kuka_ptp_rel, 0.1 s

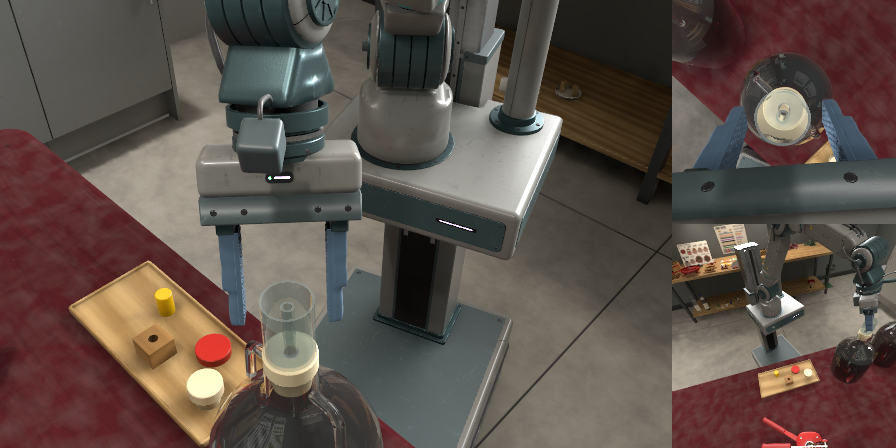R joints -21 21 -17 86 17 56 150, 638 118 369, 30 17 -94, 49 -87 0, 62. Torso joints 487. Camera 942 305 754, -68 -33 -65, -43 90 0

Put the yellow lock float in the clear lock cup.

PTP_REL {A1 0.22, A2 -2.08, A3 -0.69, A4 1.99, A5 -0.40, A6 0.07, A7 0.59}
